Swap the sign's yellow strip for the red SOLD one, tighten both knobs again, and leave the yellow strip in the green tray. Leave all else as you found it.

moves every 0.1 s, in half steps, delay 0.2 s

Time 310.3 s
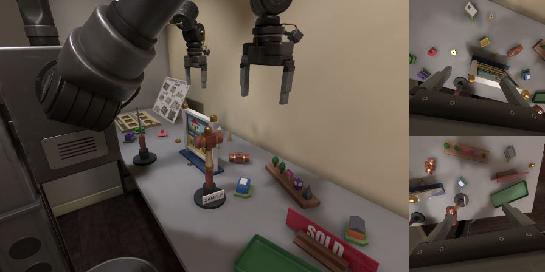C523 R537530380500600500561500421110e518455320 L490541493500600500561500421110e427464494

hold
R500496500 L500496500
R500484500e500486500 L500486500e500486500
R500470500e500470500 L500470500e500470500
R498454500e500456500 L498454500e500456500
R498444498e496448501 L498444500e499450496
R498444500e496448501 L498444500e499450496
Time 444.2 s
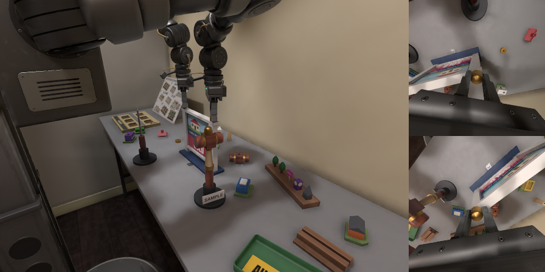C523 R508562436500600500502500600026e530469385 L476562485500600500504500600026e430457508

R500494502500632500500e498494500 L500500500500634500500
R500494502500634500500 L500500500500634500500e498502502
R500494502500634500500e498492500 L500500500500634500500
R500494502500632500500 L500502500500632500500
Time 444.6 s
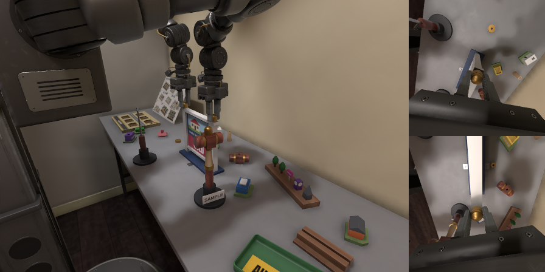C523 R508562436500600500579500561026e529468385 L476562485500600500580500560026e430457508

R500494502500628500500 L500502500500628500500
R500494502500600500500e504510497 L498500500500600500500
R500494502500570500500 L498500500500570500500
R500494502500552500500 L498500500500552500500
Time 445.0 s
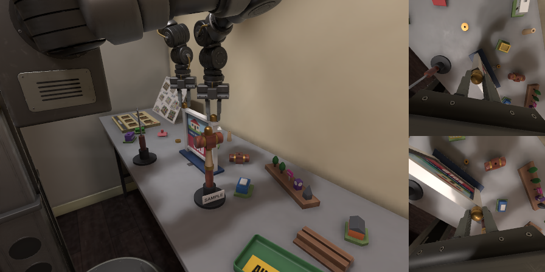C523 R508562436500600500597500477026e530470385 L477562485500600500597500475026e431456507

R498494502500548500500 L498502500500548500500e507482484
R498494502500546500500e504516497 L500502498500546500500e519456458
R500494500500540500500e506524497 L498502498500540500500e529434427
R500494500500522500500 L498500500500522500500
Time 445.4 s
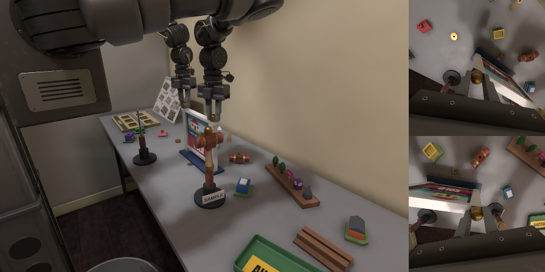C523 R508562436500600500579500439026e530472384 L477562485500600500578500438026e432453505

hold
hold
R500494502500500500510 L498500500500500500510
R500494502500500500509 L498500500500500500509
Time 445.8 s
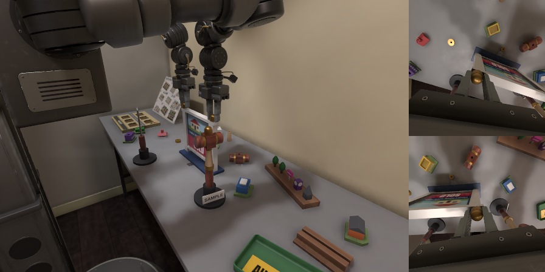C523 R508562436500600500567500426026e531475384 L477562485500600500565500424026e435445496

hold
R498500498
R498500498500496500500 L500500500500496500500
R498500498500458500500e494476503 L502500498500460500500e491522526
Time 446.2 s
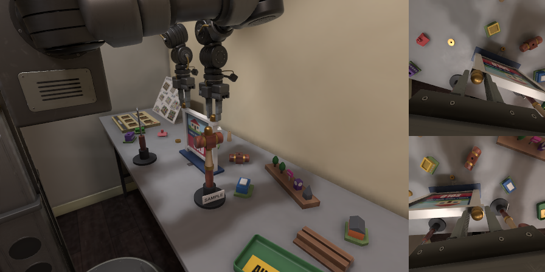C523 R508562437500600500567500426035e531475384 L476562485500600500565500424035e435445496

R500500498500410500500 L502500498500412500500e475560566
R500500500500378500500 L498500500500378500500e471576574
R498500502500368500500e491472506 L497500505500366500500
R498500502500368500500 L498500502500368500500
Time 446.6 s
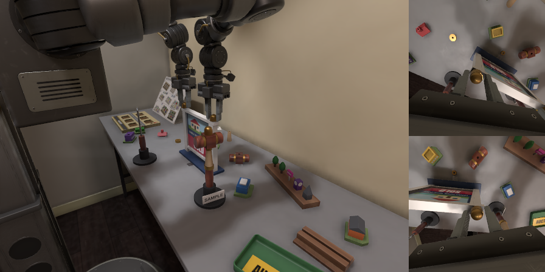C523 R508562436500600500590500456035e530470384 L477562484500600500589500454035e431454505

R500500498500368500500 L502498498500368500500
R501500496500366500500 L501498496500368500500
R500498498500366500500 L500500500500366500500
R500498502500368500500 L498502502500368500500
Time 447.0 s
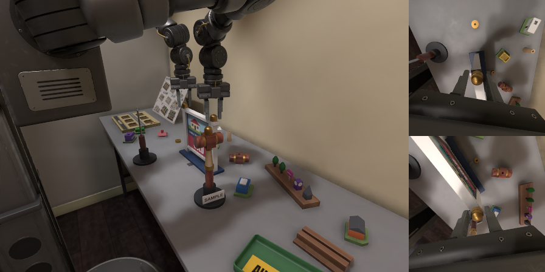C523 R508562436500600500591500542035e529466385 L476562485500600500592500540035e430460509

R498500502500368500500 L500502502500368500500
R500500500500366500500 L500500500500368500500e498522509
R500500498500366500500 L500498498500366500500e499512504
R500500498500366500500 L500498498500366500500
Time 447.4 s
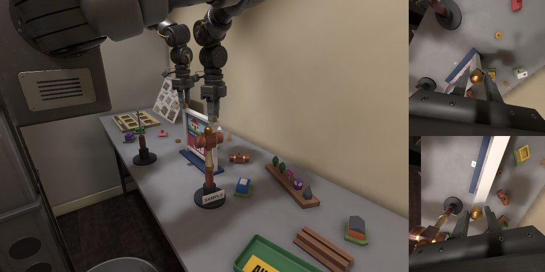C523 R508562437500600500535500594035e528463386 L476562485500600500537500593035e429464512

R500498500502368500500e485472507 L500500498500368500500e499514504
R500500500500368500500 L500500500500368500500
R500498500500366500500 L500500500500366500500
R500500500500366500500 L500500500500366500500e502504500
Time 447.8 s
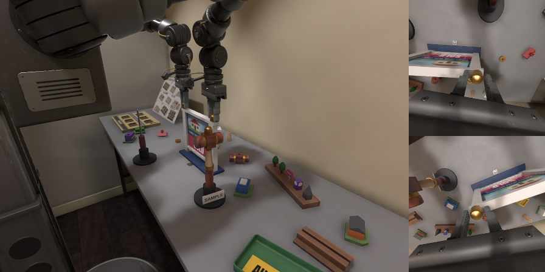C523 R508562436500600500439500579035e524457388 L476562485500600500441500581035e428468513

R500498500502368500500e498496500 L500500500500368500500
R500500498500368500500 L500498500500368500500e500498500
R500500498500368500500e504504497 L500500498500366500500e500498500
R500500502500368500500e502502500 L500500500500368500500
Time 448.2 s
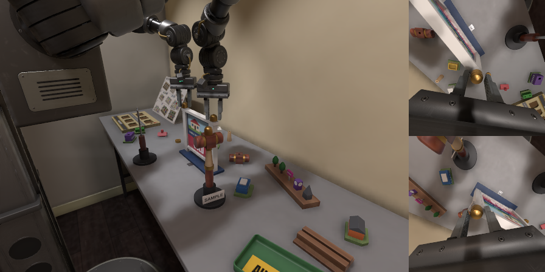C523 R508562437500600500401500513035e523455389 L476562485500600500401500516035e428469513

R500500500500366500500 L500500500500366500500e502496498
R500500500500368500500e502502500 L500500500500368500500e498496498
R498498500500366500500 L500498500500366500500
R500500498500368500500 L498498500500368500500e498506502
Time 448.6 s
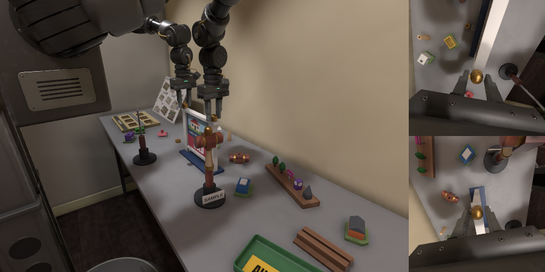C523 R508562437500600500436500423035e523454389 L476562485500600500435500424035e428468513

R500498500500368500500 L500500500500368500500
R500500500500392500500 L500500500500392500500
R500500500500426500500 L500500500500426500500e500510502
R500500500500446500500 L500500500500448500500e502494498
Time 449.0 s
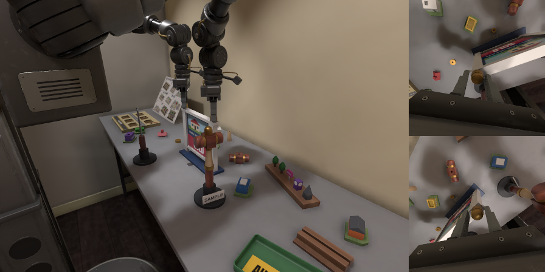C523 R508562436500600500509500400035e521453389 L476562485500600500507500400035e428470514

R500500498500454500500e485484509 L500500498500454500500
R498500500500454500500e465466521 L500500498500454500500
R498500500500458500465e430440541 L500500498500458498465e494548513
R498498500500474500500e436448538 L498500502500472498500e492554514
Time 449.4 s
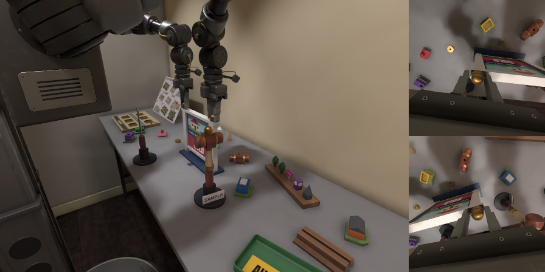C523 R508562436500600500551500414035e519450391 L477562485500600500549501413035e428470514

R500496500500490498500
L498500500
hold
hold
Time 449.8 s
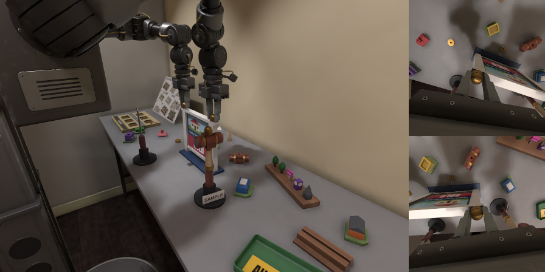C523 R508562436501600500567499426026e509442397 L477562485501600500565500424026e428477516

hold
hold
R498500502500550502500e544534474 L498500500500550502500e506456489
R498500502500600502500e581570453 L498500500500600502500e507438484
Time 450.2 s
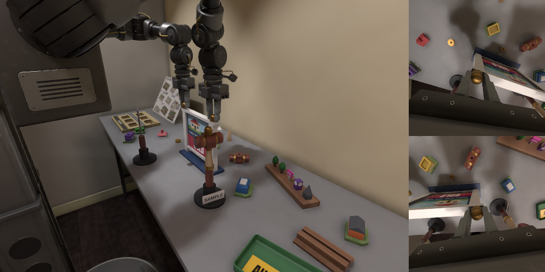C523 R508562436501600500567500426026e509442397 L477562485501600500565500424026e427478516

R498500502502632502500e581578453 L498500500500632502500
R498500502502636502500 L498500500500636502500
R498500502502634500500 L498500500502634500500e506472489
R498500502502634500500 L498500500502634500500
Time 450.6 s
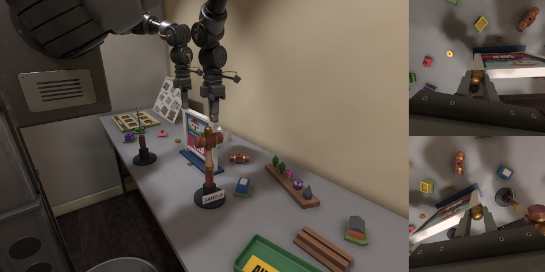C523 R508562436500600499510499401026e521453390 L477562485500600500507500400026e428468514

R498500502502634500500 L498500500502632500500
R498500502502634500500 L498500500502632500500
R498500502502634500500 L498500500502632500500
R498500502502634500500 L498500502502632500500
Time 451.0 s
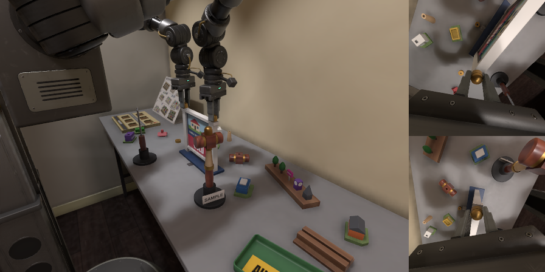C523 R508562436500600499437499423026e524457388 L477562485500600500434500425026e429465512

R498500502502634500500e511524494 L498500502500632500500
R498500502502634498500 L498500502500632500500
R500500502502632498500e508520497 L498500502500632500500
R500500502500634498500e506512497 L498500502500634500500
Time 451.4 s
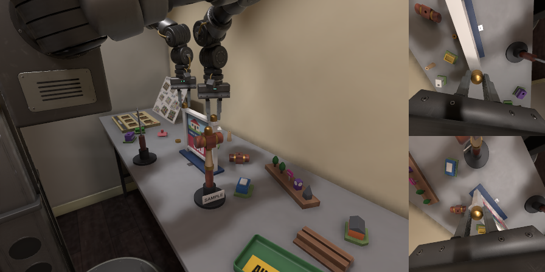C523 R508562436500600500400500502026e527463386 L476562485500600500400500504026e429462510

R500500502500632500500 L500500502500632500500e503490493
R500500502500634498500 L500500502500632500500
R500500502500632498500 L500500502500632500500
R500500502500634500500e504514499 L500500500500634500500e500500500
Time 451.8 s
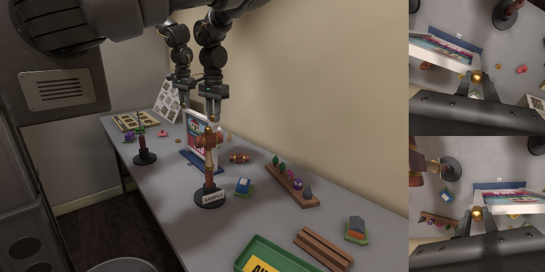C523 R508562436500600500439500579026e529466385 L476562485500600500441500581026e430458508

R500500502500634500500e498498502 L500500500500634500500
R500500502500634500500 L500500500500634500500e498502502
R500500502500632500500e498496502 L500500500500632500500e498504502
R500500502500634500500e498498502 L500500500500634500500
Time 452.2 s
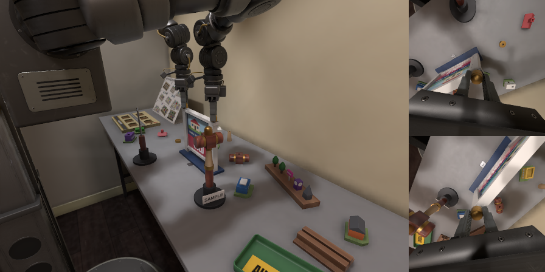C523 R508562436500600500524500597026e530469385 L476562485500600500526500597026e431458508

R500500502500632500500e500500500 L500500500500632500500e499504504
R500500502500634500500e498498502 L500500500500636500500
R500500502500632500500e498502502 L500500500500632500500
R500500502500626500500 L498500500500626500500
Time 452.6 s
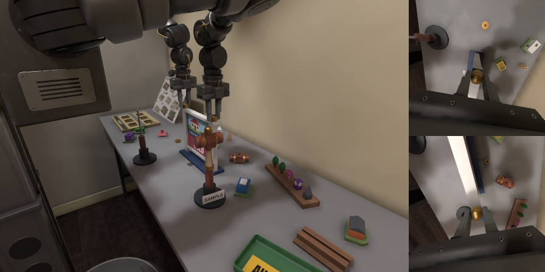C523 R508562436500600500591500542026e530469385 L476562485500600500592500540026e431457508

R500500500500604500500 L498500500500602500500
R500500500500572500500 L498500500500572500500
R500500500500552500500e500502500 L498500500500552500500
R498500502500548500500 L498500500500548500500e509478480
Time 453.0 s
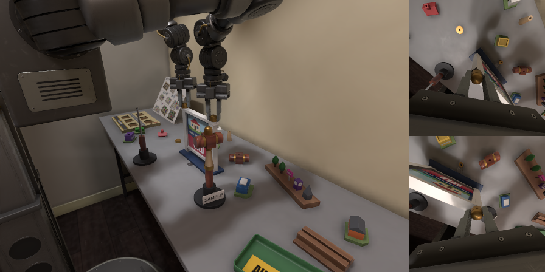C523 R508562436500600500592500462026e530471385 L477562485500600500592500460026e431455506

R498500502500548500500e504518497 L500502498500548500500e522452451
R500500500500540500500e508532497 L498502500500540500500e530436429
hold
L498500500
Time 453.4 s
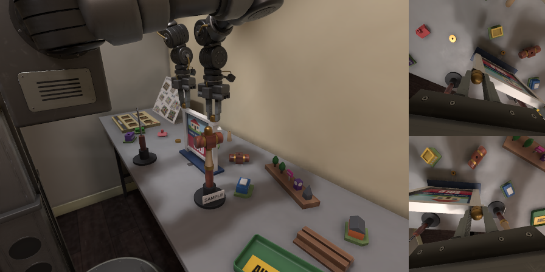C523 R508562436500600500574500433026e531472384 L477562485500600500573500431026e433450502

R498500502500500500500 L498500500500500502500
hold
hold
R500500500500500500510 L498500500500500500510
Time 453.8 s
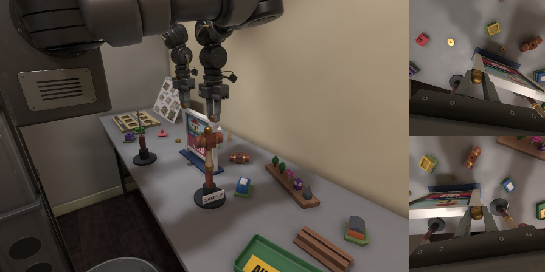C523 R508562436500600500567500426026e531475384 L477562485500600500565500424026e435445495

R500500500500500500509 L498500500500500500509
hold
hold
R498500500
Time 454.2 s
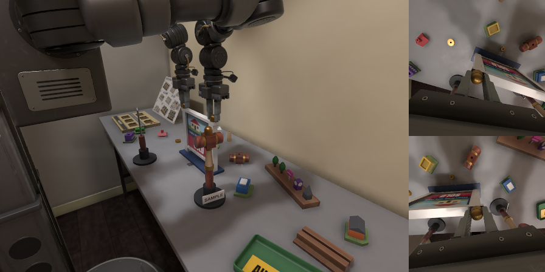C523 R508562436500600500567500426030e531475384 L477562485501600500565500424026e435445496

hold
hold
L500500500
R500500500500494500500 L500500500500494500500
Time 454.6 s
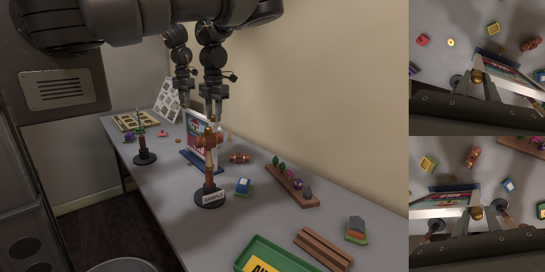C523 R508562436500600500567500426035e531475384 L476562485500600500565500424035e435445496

R500500500500454500500e494472503 L502500498500454500500e487528531
R500498500500408500500 L502500498500408500500e474566568
R500498500500376500500 L500500502500376500500e471578574
R496498503500366500500 L497500505500366500500
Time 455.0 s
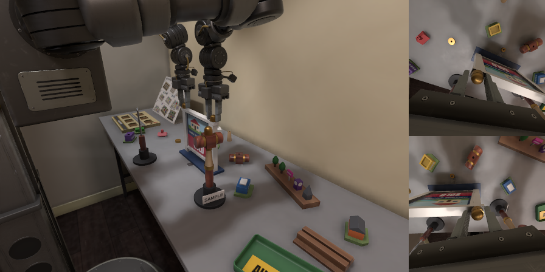C523 R508562436500600500574500432035e531474384 L476562485500600500572500431035e435446497

R498500500500366500500e491474506 L498500502500366500500
R502500498500368500500 L502500498500368500500
R503500495500368500500 L501498496500370500500
R500500500500368500500 L500500498500368500500
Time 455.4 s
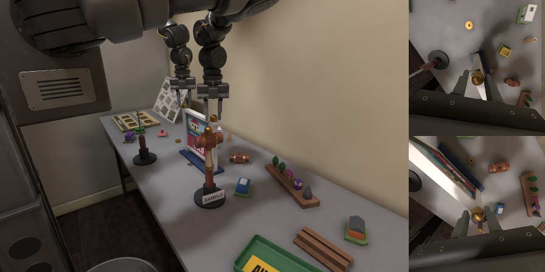C523 R507562437500600500599500513035e529468385 L476562485500600500599500511035e430458508

R498498502500366500500 L498500500500366500500
R498500502500366500500 L498502502500366500500e496524511
R500498500500366500500 L500500500500366500500
R500500498500366500500 L502500500500366500500e499512504
